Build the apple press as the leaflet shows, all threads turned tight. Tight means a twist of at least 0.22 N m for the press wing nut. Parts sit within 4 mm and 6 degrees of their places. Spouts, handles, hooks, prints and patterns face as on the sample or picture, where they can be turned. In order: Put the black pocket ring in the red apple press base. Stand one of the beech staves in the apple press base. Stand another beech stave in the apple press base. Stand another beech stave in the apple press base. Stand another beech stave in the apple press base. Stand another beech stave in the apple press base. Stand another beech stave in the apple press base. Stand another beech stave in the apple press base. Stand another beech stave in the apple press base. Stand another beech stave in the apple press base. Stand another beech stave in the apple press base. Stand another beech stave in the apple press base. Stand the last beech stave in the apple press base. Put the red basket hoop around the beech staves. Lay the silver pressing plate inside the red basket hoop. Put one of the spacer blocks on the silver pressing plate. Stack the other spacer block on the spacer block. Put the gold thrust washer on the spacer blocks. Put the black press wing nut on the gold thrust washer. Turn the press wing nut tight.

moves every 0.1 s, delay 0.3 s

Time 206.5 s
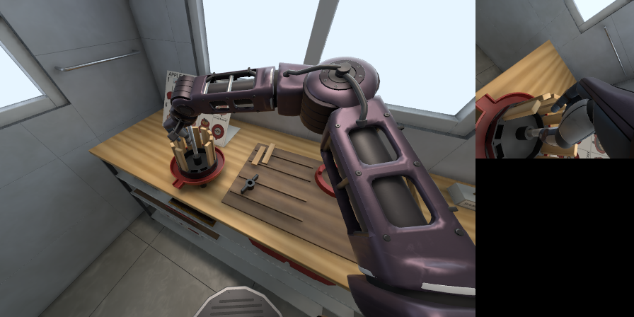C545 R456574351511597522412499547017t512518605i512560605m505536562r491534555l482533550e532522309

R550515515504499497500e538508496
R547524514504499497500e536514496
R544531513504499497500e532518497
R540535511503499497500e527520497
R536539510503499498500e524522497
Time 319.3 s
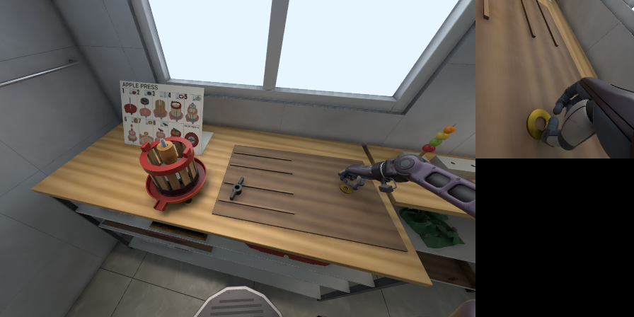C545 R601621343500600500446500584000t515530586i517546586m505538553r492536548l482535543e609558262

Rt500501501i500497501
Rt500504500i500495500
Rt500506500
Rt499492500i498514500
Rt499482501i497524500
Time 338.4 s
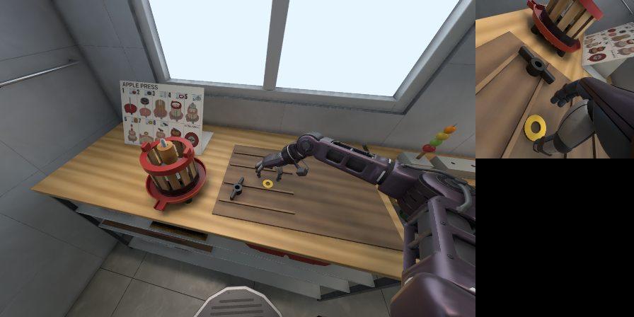C545 R526614346500600500406500533056t513506605i520572605m505577606r492534555l482533550e591564291

R500509499t499500500
R500508499t499500500m500499500
R499507499
R499506499l500500501
R499506499
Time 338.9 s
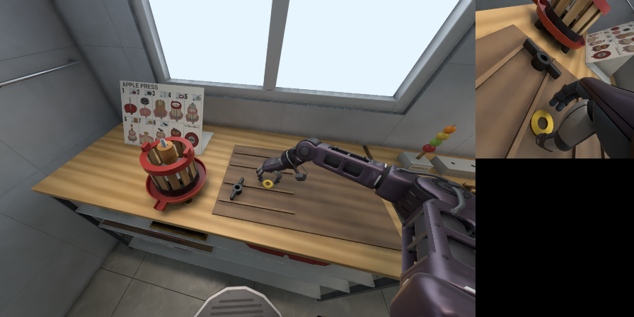C545 R526619346500600500405500532044t513512605i520567605m505569606r492534555l482533550e591566290

hold
hold
hold
R499500499
R499503499
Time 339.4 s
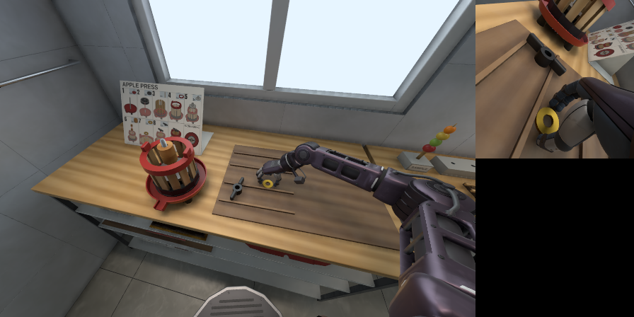C545 R526623346500600500405500532044t512511605i520567605m505568606r492534555l482533550e590568290

R499505499
R500508499
Rt501500500
R500508499499500500500t501501500m501500500
hold
Ri500501500
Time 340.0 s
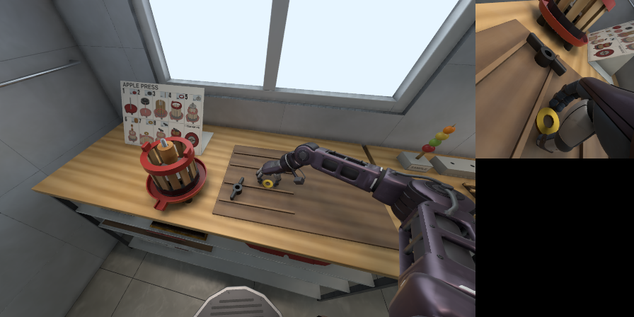C544 R526623346500600501405500533044t512511604i520567605m505567605r492534555l482533550e590568291

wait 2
Rt501506500i500495500m500495500
hold
R500507499
Rm500495500
Ri500495500m500495500
R500508499
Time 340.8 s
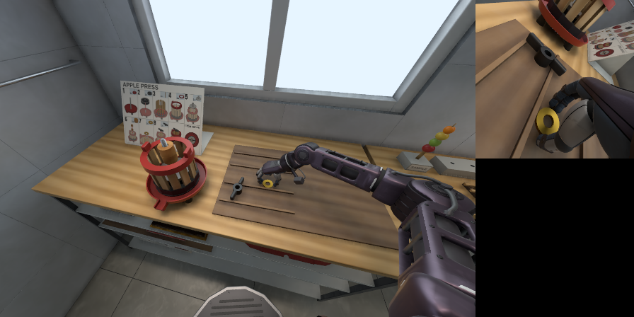C544 R526623346500600501406499533042t512511604i520567605m506563605r492534555l482533550e590568291

Rt500501500i500499500m500495500
Rt500504500m500499500
Rt501511499i499495499m500496499r500500499l500500498
Rt502519497i499492499m499494498r500500497
R500507499t502522496i499490498m499492497l501500498
Ri500493499l501500498
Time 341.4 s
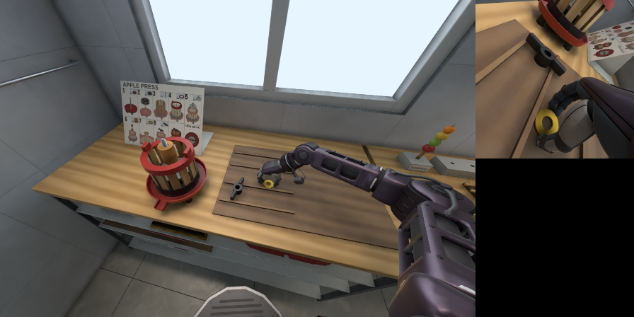C544 R526623346500600501406499533040t512510604i520566605m506558605r492534555l482533550e590568291

Rt501513498i500499500m500493498r500500498
Rt500508500i500502501m500495499r500500498l500500498
Rr500501498
hold
R500506499
R500505499
R500503499
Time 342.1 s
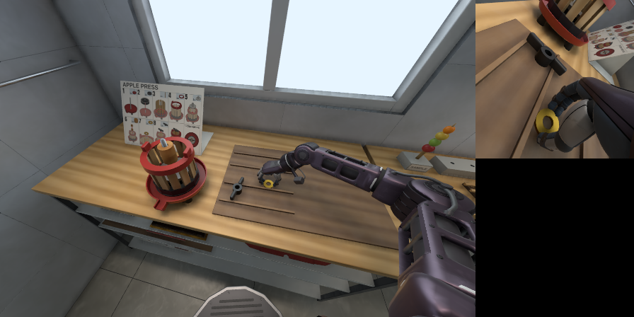C544 R526623346500600501405500533034t512513604i519561605m505558605r492534551l482533546e590568291

R499501500
R499499500
R499497499
R499496499t499507499i500498500m501495499r500500501
Rt501508499i500496499m500495499
Rt501508499i500496499m500495499
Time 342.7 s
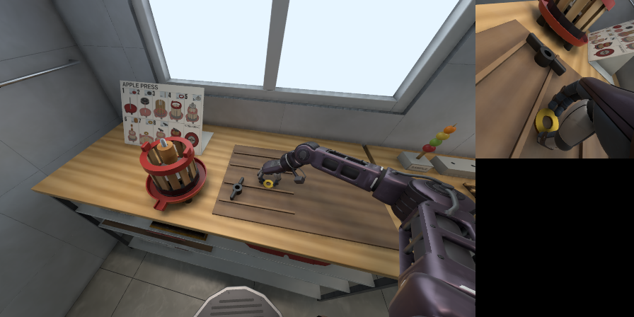C545 R526622346500600500405500533033t513514605i519562605m505558605r492535550l482533546e590568290

Rt501509498i500496499m500494498r500500499l500501499
Rt501507498i500499500m500495498r500500498
Rt500506499m500495498l500500499
R501500498500498500500t500502500i500503501m500499499r500500501l501499501
R501499498500496500500t500497500i500506500m500505499r500500503l500500501
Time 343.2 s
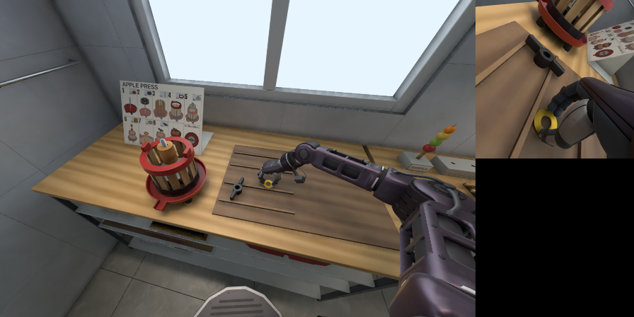C545 R526622346500600500405500533027t513518604i519557604m505557606r492534551l482534546e590568290

R501499498t500494500i500508500m500508499l501498503
R500500499i500506500m500508500l500500504
R500502499r500500502
R499503499
Rr500500502l500500501
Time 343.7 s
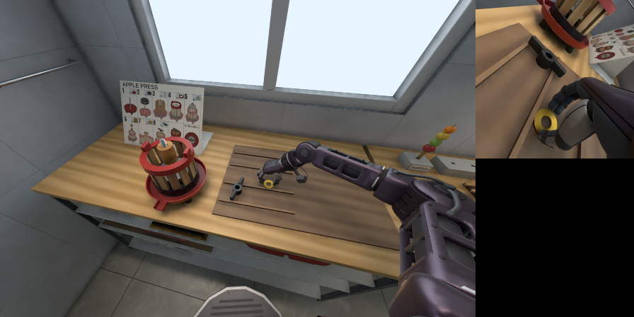C545 R527622345500600500404500529036t513515604i520564605m505563605r492534552l482533547e590568290

hold
hold
Rt500505500i500495500m500495500r500499501
hold
Rm500495500
Rt500502500i500501500m500501500
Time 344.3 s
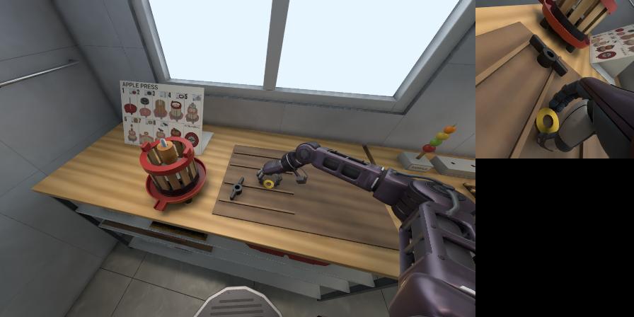C545 R527623345500600500404500529041t513513604i520566605m505566605r492534555l482533550e590568290

Rt500502500i500501500m500501500r500500498l500500498
Rt500504500i500499500m500499500
Ri500497500r500500498
Rr500501498l500501498
Ri500497500m500498500
Rt500504499m500497499
R506501499
R514503498
R521505497500501500500
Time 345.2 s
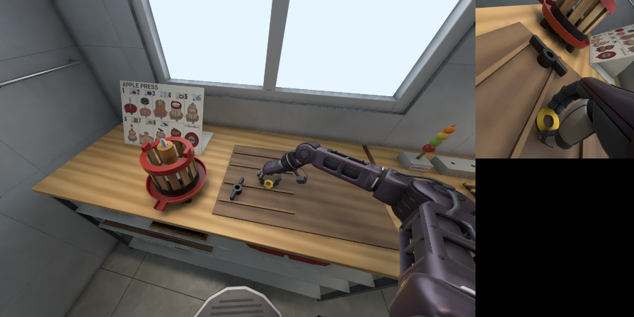C545 R527622345500600500404500529033t512517605i520562605m505562605r492534552l482534547e590568290

R524506497500502500500
R526506496499504499500
R527507495499507499500
R528507494499510499500
R529507494499513499500
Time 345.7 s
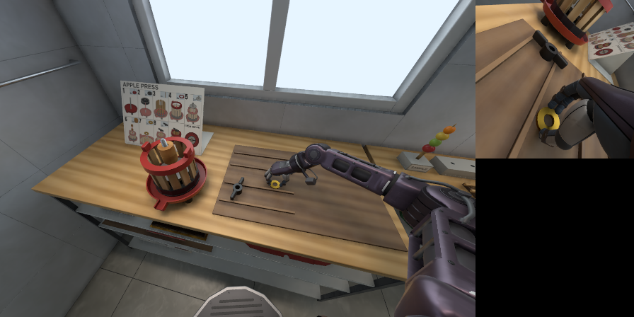C545 R535623345499600501405499531031t513518604i520562605m505562605r492534552l482534547e594568287

R530507493499514499500
R529506493499514499500
R527507489499515499500
R524507485499517499500
R518507478499517499500
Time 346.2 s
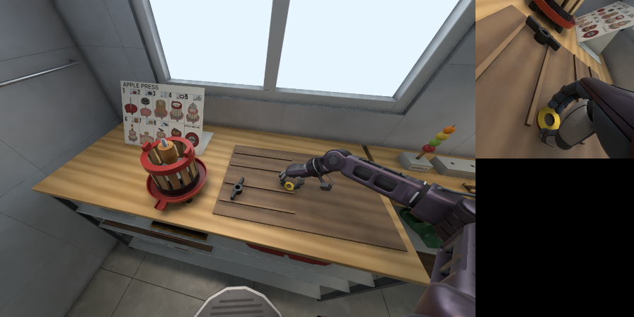C545 R548623343499600501413499549032t513519604i520563606m505563604r492534552l482534547e601566278

R510507473499516499500
R502507471498514499500
R497506470498512500500t502502500m500497500r500500499
R495506469498512500500
R494506469498511500500
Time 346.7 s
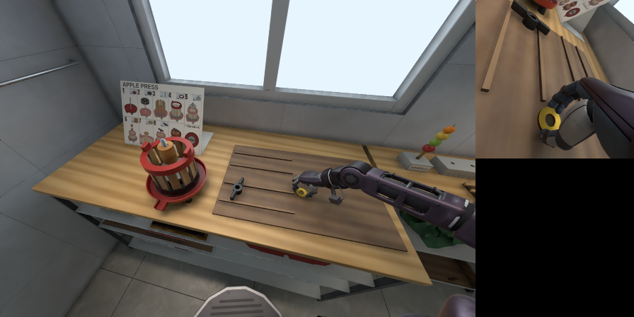C545 R557623334499600502430499571032t511518604i520563606m505563604r492534552l482534547e608562265

R493506470498508500500
R493506471
R494506472499498500500
R494506473499491500500
R493506476499485499500
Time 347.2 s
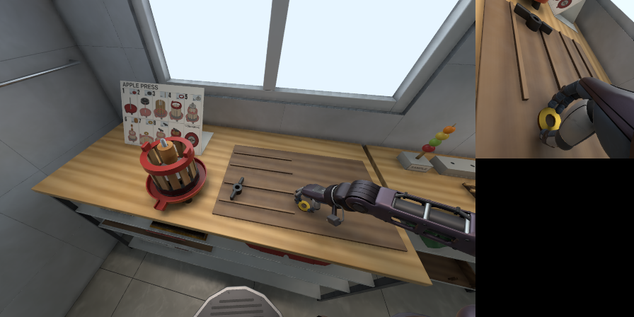C545 R554623320499600501443499582032t512518604i520563606m505563604r492534551l482534547e611558255

R491506479498482499500
R488506485498481500500
R484506489498480500500
R480506495499480500500t504504500
R476506499499480500500t502505500m501500501
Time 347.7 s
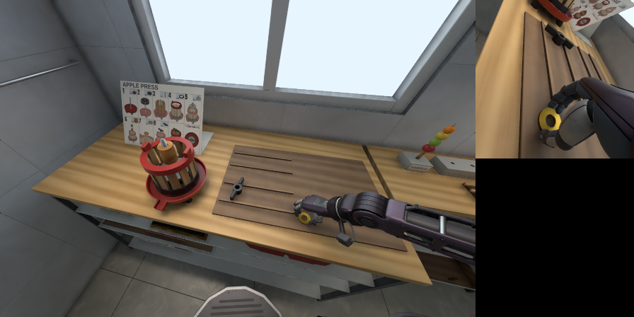C545 R551623309500600501428499569032t511518604i520562605m505563604r492534551l482534547e613555250

R475505503499480500500e493511525
R475505504499481500500i500503500
R482505504500487501500
R490505502500493501500
hold
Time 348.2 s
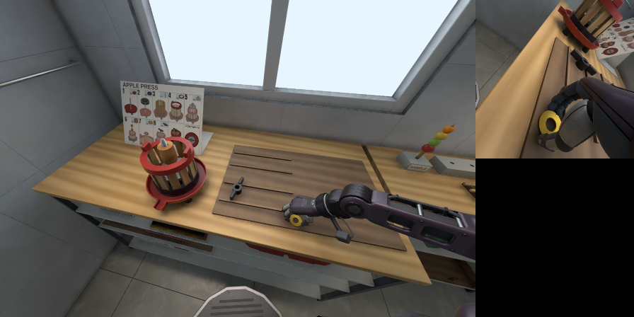C544 R542623308500600500409500541035t511512604i520558605m505561605r492534551l482534547e611559257

hold
hold
R495502501
R489499502
R479498504
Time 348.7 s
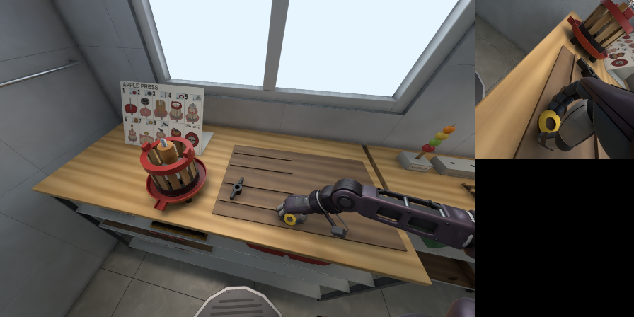C544 R539623309500600500406500533035t512513604i519560605m505561605r492534551l482534547e609561262

R470499506i500499500
R465500506
R465500506
R466500506
R466500506
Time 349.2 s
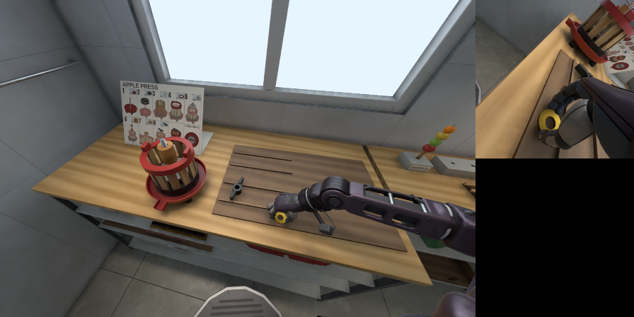C545 R530622310500600500405500533032t513517604i519561605m505562605r492534551l482534547e607563267

R466500507
R465500507e479509526
R466500506i500499500
R467501506500501500500
R468501505500503500500
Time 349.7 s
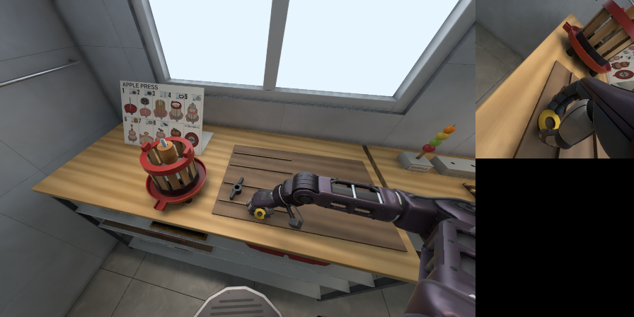C545 R513622314500600500405500533030t513518604i519560605m505561605r492534551l482534547e597570281

R468500505500505500500
R471500504501507500500
R473500504501510500500
R475501503500512500500t500502500m500499500
R477501503500512501500m500499500
